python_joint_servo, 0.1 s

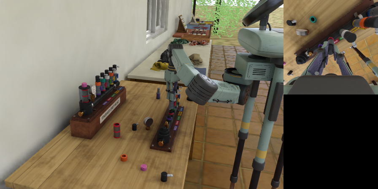R joints -59 104 63 132 62 99 145, 532 -60 967, 0 0 -100, -69 -72 0, 13. Torso joints 615. Base. Camera 559 1189 1459, 10 -93 -36, -99 -12 2
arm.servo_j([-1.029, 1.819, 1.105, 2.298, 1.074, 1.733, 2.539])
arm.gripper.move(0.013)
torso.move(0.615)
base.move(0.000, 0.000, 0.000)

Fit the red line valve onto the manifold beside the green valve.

arm.servo_j([-1.026, 1.800, 1.128, 2.317, 1.101, 1.723, 2.555])
arm.gripper.move(0.007)
